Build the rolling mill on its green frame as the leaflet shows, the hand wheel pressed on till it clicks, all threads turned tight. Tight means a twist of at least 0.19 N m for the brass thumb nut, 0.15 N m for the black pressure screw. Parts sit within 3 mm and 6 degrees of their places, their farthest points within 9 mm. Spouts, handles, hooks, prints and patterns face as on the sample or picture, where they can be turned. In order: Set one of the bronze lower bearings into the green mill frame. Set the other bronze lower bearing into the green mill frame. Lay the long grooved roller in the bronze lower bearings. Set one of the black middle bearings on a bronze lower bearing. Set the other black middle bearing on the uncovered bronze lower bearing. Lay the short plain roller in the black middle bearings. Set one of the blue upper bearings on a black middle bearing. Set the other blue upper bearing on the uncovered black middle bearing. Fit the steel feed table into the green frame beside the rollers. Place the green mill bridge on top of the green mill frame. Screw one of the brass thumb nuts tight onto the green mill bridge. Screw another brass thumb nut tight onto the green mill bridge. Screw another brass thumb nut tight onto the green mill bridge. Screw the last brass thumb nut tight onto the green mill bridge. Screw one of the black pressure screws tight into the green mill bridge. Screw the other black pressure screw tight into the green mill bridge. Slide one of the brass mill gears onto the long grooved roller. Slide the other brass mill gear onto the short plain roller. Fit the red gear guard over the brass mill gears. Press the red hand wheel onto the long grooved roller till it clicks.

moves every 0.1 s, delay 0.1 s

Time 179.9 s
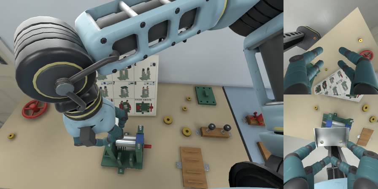C551 R480580282500600505599499516063t518463630i519542631m481504624r481494625e548517313 L387588271500600500427500569035t518526631i519475631m481474631r481526631e380550198

R515578473500513501500
R514575477500512501500
R513570482500511501500
R511559495
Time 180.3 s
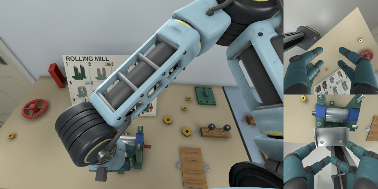C551 R483605274500600506600500501063t518463630i519542631m481504624r481494625e540522314 L387588271500600500427500569035t518526631i519475631m481474631r481526631e380550197

R508546507500504501500
R506533514
R504523515
R503514510
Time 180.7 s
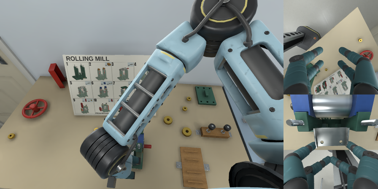C551 R486622275500600505600500494063t518463630i519542631m481504624r481494625e536529315 L387588271500600500427500569035t518526631i519475631m481474631r481526631e380550198

hold
hold
hold
hold
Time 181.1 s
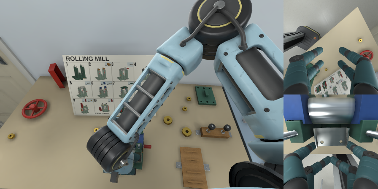C551 R486626277500600505600500494063t518463630i519542631m481504624r481494625e536531316 L387588271500600500427500569035t518526631i519475631m481474631r481526631e380550197

hold
R501500500
R501501501
R501502501501501499500
R500503502501501498500
R500504502
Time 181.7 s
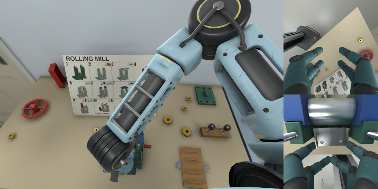C551 R486626278500600506600500494063t518463630i519542631m481504624r481494625e536531316 L387588271500600500427500569035t518526631i519475631m481474631r481526631e380550197

R501506502
R501506501500500499500
R502506500
R501506499
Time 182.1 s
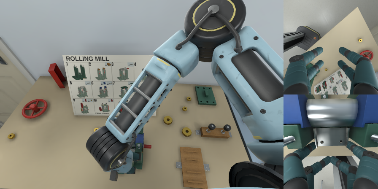C551 R486628279502600506600498493063t518463630i519542631m481504624r481494625e535532316 L387588271500600500427500569035t518526631i519475631m481474631r481526631e380550197

R501506499
R501506499
R501505499
R501504499i499447478
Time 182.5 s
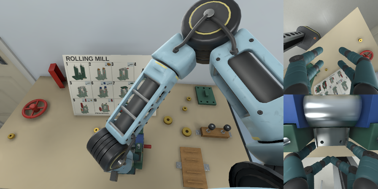C551 R486630278502600506600498493063t518463630i519542631m481504624r481494625e534533316 L387588271500600500427500569035t518526631i519475631m481474631r481526631e380550197

hold
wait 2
Rt500518497i499470494m500489494r500511494
Rt500501500i500501500m500499500r500499500
Rt500498500i500502500m500502500r500498500
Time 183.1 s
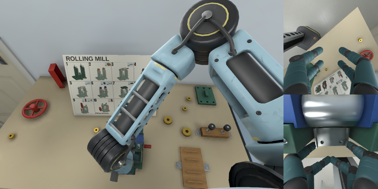C551 R485631278502600506600498493063t518463630i519542631m481504624r481494625e533534316 L387588271500600500427500569035t518526631i519475631m481474631r481526631e380550197

Rt500496500i500503500m500504500r500497500
R502500500t500490500i500508500m500518503r500483503
Rt500482500i500517499m500537506r500465505
Rt500489501i500512500m500536506r500466505
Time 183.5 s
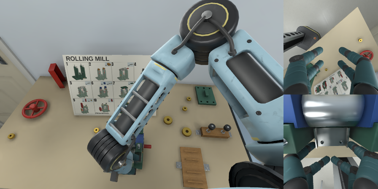C551 R485631278502600506600498493073t518458630i519547631m481510626r481488626e533534316 L387588271500600500427500569035t518526631i519475631m481474631r481526631e380550197

Rt500498501i500503500m500527503r500474503
Rt500505500i500495500m500514500r500486500
Ri500491500r500493500
Rm500504500
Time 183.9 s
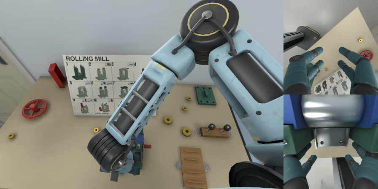C551 R486631279502600506600498493091t518449631i519556631m481545631r481455631e533534316 L387588271500600500427500569035t518526631i519475631m481474631r481526631e380550197

Rm500502500
Rr500499500
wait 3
R501489497
R501477494t500507500i500493500m500495500r500505500
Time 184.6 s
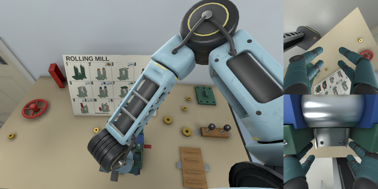C551 R486631279502600506600498493082t518451631i519549631m481549631r481452631e533534316 L387588271500600500427500569035t518526631i519475631m481474631r481526631e380550197

R501462486500502500500t500513500i500487500m500489500r500511500
R502452481500506500500t500513500i500487500m500489500r500511500e506475493
R506443494500516501500t500512500i500488500m500489500r500511500e522469495
R512437514500528502500t500512500i500488500m500488500r500511500
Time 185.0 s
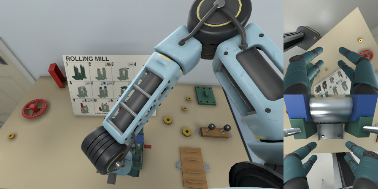C551 R485622275502600506600498491061t518462631i519539631m481541631r481459631e535529315 L387588271500600500427500569035t518526631i519475631m481474631r481526631e380550197

R522439535500539502500t500512500i500488500m500488500r500512500
R533447549500545502500t500505500i500490500m500488500r500512500
R544464556500547502500t500504500i500495500m500494500r500506500
R553479560500546502500t500501500i500499500m500498499r500502499
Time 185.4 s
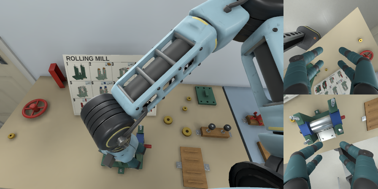C551 R491603283502600505590501457035t518475631i519527631m481528631r481472632e552519315 L387588271500600500427500569035t518526631i519475631m481474631r481526631e380550198

R558490561500545502500t500508498i500490497m500490497r500510497
R560496562500545502500t501500500i500499500m500498500r500502500
R562499562500545501500t500506498i500490497m500489497r500511497e573516478
R562500562500545501500t500497501i500503501m500503501r500498501
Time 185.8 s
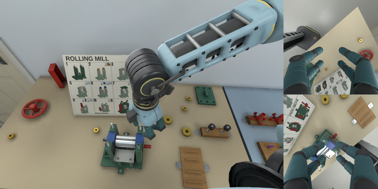C551 R506597303501600504559503419024t518480630i519520630m481521630r481479630e579521312 L387588271500600500427500569035t518526631i519475631m481474631r481526631e380550197

R563500562500545501500m500503501
R562501562500545501500
R562501562500545501500
R563501562500545500500e530524482
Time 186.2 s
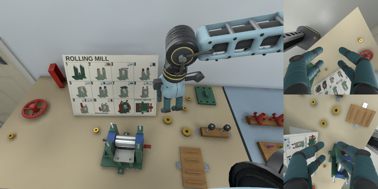C551 R525597323500600503514502401029t518477631i519522631m481522631r481478631e598527305 L387588271500600500427500569035t518526631i519475631m481474631r481526631e380550197

R564504561500545500500
R564508560500546500500
R564519556500546500500e513523493
R563530550500547499500
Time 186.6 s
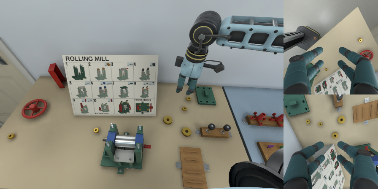C551 R543598343500600501466501406030t518477631i519523631m481523631r481478631e607535299 L387588271500600500427500569035t518526631i519475631m481474631r481526631e380550197

R562543543500547499500
R561551538501546499500
R560556535501545499500
R559558533501545499500
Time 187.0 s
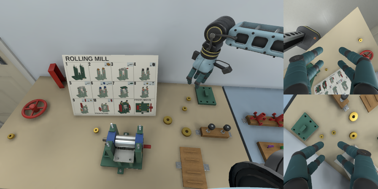C551 R562609358500600500425500434030t518477631i519523631m481523631r481477631e609541298 L387588271500600500427500569035t518526631i519475631m481474631r481526631e380550197

R558559533500545499500
R557558532500544500500
R551552529501539500500
R543543523501533499500
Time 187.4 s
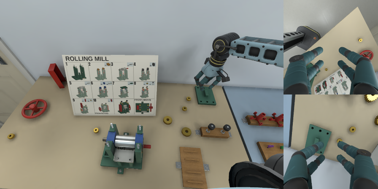C551 R579628369499600499403499477030t518477631i519523631m481523631r481477631e606547302 L387588271500600500427500569035t518526631i519475631m481474631r481526631e380550197

R529528515501522499500
hold
hold
R503501500501502499500
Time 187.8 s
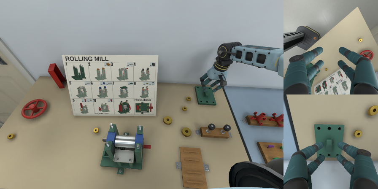C551 R590638375499600499400499505030t518477631i519523631m481523631r481477631e601552306 L387588271500600500427500569035t518526631i519475631m481474631r481526631e380550197

hold
hold
R501508500
R502516500501500500500
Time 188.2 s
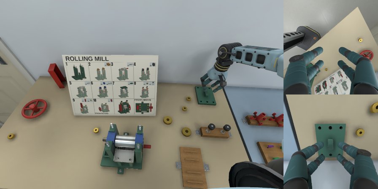C551 R591639376500600500400500507030t518477631i519523631m481523631r481477631e601552307 L387588271500600500427500569035t518526631i519475631m481474631r481526631e380550197

R502523500
R502525500
R501524500
R500520499
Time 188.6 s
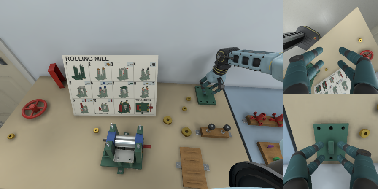C551 R591645376500600500400500507030t518477631i519523631m481523631r481477631e599555308 L387588271500600500427500569035t518526631i519475631m481474631r481526631e380550197

R500512499
R500506499t500505500i500496500m500495500r500505500
hold
Rt500505500i500496500m500495500r500505500
